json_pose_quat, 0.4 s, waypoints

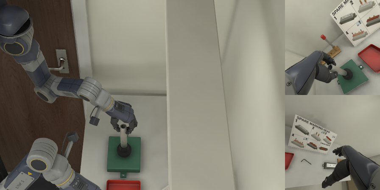R 566 -174 402, 0 0 -100, 100 0 0, 96, tips 15 -12 123, 21 106 124, 4 106 125, -13 107 122, -28 104 102. L 480 213 195, 0 1 -100, -94 -35 0, 18, tips 16 -31 125, 24 -63 125, 7 -63 125, -11 -43 56, -22 -42 51. Base. Camera 918 -650 1664, -24 56 -79, 91 42 2
{"right": {"position": [0.566, -0.174, 0.402], "rotation": [0.001, -0.707, -0.707, 0.001], "gripper": 0.096, "thumb": [0.015, -0.012, 0.123], "index": [0.021, 0.106, 0.124], "middle": [0.004, 0.106, 0.125], "ring": [-0.013, 0.107, 0.122], "little": [-0.028, 0.104, 0.102]}, "left": {"position": [0.480, 0.213, 0.195], "rotation": [0.002, -0.822, 0.569, 0.002], "gripper": 0.018, "thumb": [0.016, -0.031, 0.125], "index": [0.024, -0.063, 0.125], "middle": [0.007, -0.063, 0.125], "ring": [-0.011, -0.043, 0.056], "little": [-0.022, -0.042, 0.051]}, "base": [0.000, 0.000, 0.000]}

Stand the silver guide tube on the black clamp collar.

{"right": {"rotation": [0.000, -0.707, -0.707, 0.000]}, "left": {"position": [0.480, 0.213, 0.196], "gripper": 0.024, "thumb": [0.016, -0.027, 0.125], "index": [0.024, -0.067, 0.126], "middle": [0.007, -0.067, 0.126], "ring": [-0.011, -0.043, 0.055]}}
